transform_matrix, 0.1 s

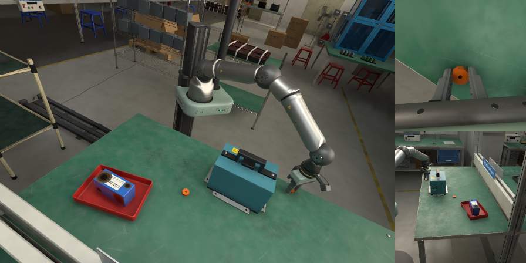R 704 185 16, 0 0 -100, -5 -100 0, 25. Base. Camera 949 -491 662, -67 39 -63, 37 91 17
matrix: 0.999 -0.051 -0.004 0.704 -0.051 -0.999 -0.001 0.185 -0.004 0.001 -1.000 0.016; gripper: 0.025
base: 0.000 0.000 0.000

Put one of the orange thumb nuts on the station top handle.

matrix: 0.999 -0.051 -0.003 0.704 -0.051 -0.999 -0.001 0.185 -0.003 0.001 -1.000 0.020; gripper: 0.000
